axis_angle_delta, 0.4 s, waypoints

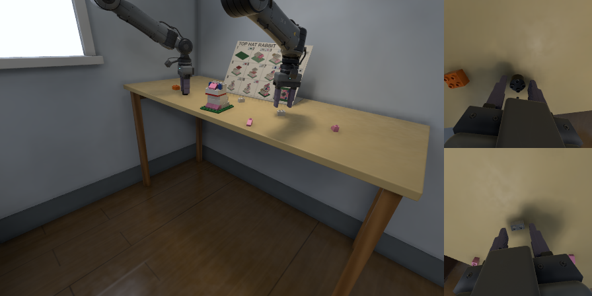R 335 -276 789, 0 -1 -100, 75 -66 0, 46. L 241 236 764, -1 0 -100, -38 -92 0, 46. Base. Camera -490 -669 1026, 67 58 -46, 67 -74 5

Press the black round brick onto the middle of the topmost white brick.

right position: 0.0 0.0 0.0
left position: 0.0 0.0 -0.2; rotation: -0.46 -0.77 0.44 0.1; gripper: 0.4
base: 0.0 0.0 0.0
